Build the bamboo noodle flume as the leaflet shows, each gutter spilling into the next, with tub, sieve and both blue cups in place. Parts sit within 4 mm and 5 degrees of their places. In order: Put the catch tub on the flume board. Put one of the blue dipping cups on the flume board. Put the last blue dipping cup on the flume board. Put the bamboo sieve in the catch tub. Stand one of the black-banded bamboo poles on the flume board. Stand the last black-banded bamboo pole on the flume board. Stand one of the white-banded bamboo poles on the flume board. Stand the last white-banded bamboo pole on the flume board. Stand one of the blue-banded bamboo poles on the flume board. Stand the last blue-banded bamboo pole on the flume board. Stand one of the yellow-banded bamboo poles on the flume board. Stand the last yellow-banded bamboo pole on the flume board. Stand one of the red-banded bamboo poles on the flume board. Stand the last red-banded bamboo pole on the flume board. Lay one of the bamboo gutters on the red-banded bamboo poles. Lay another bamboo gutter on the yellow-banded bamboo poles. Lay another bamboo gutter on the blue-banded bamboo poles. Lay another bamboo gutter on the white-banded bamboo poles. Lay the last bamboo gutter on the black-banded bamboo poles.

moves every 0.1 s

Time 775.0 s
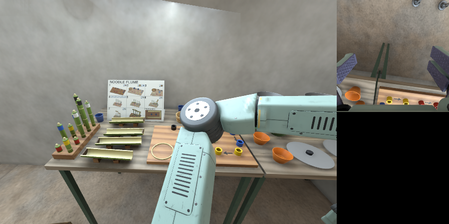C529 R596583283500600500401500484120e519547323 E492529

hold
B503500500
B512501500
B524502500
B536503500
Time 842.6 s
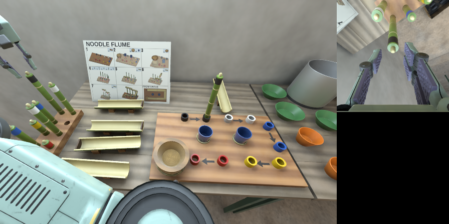C548 R370563356482597513440500420041e417543275 E492548

R500524500
R500520499
R501515500
R500511500
R500506500
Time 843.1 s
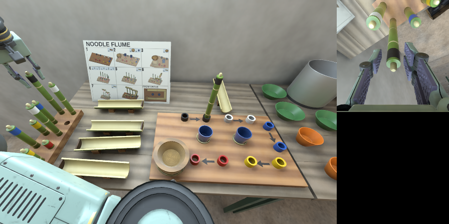C548 R370572356482597513440500420041e413548271 E492548

R500503500
hold
hold
R500500500501500500460
hold
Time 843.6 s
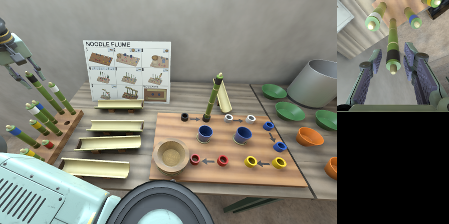C548 R370573356482597514440500420040e413549271 E492548

hold
hold
hold
hold
hold
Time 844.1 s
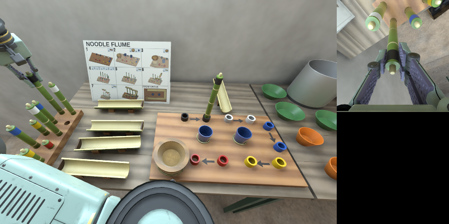C548 R370573356482597514440501420021e413549271 E492548

hold
hold
hold
hold
hold
R500495500
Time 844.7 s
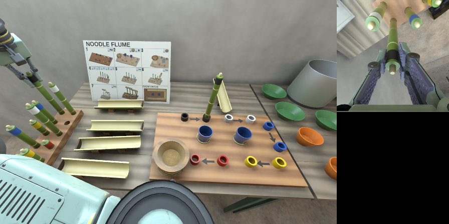C548 R370573356482597514440501420020e413549271 E492548

R500488500
R501480500
R501475501
R501475504
R502480509
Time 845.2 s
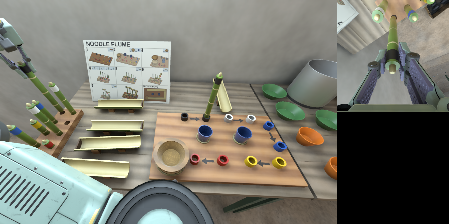C548 R371563357482597514440501420020e416544275 E492548

R508483517
R514484524
R523487524
R530490520
R538494513
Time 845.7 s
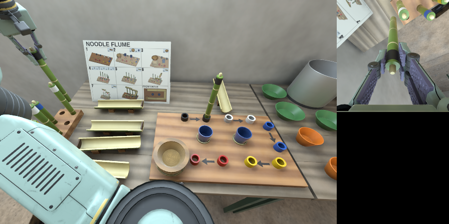C548 R379556367482597514441500420020e423539285 E492548

R548497508
R554500502e493504490
R557500498
R558501495
R557500492
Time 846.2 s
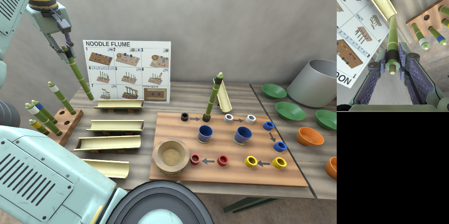C548 R409555368481597514440500420020e420539280 E492548

R558500491
R559499491
R558499491
R559499490
R557498490
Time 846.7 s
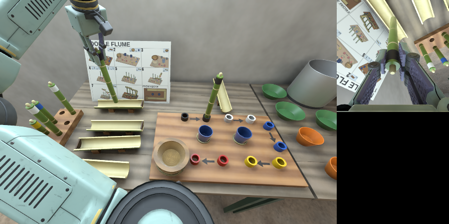C548 R439555364481597515440500420020e421537280 E492548

R557497491
R557497491
R558497491
R558497490
R558497490
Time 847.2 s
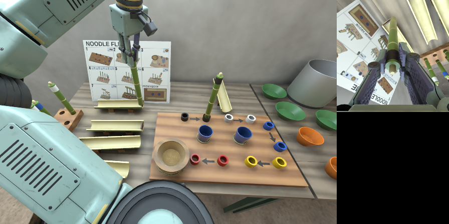C548 R469554359481597514440500420020e427532286 E492548

R558498490
R557499491
R557501490
R557502490
R554504490
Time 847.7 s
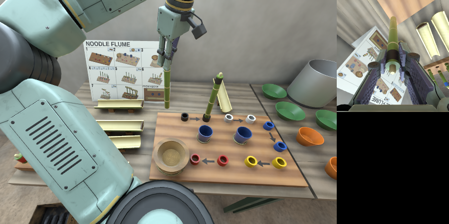C548 R499554354481597514440500420020e439525295 E492548

R549507491
R540510493e519498517
R530511494e514502516
R519510496e508506513
R511507498e504508510
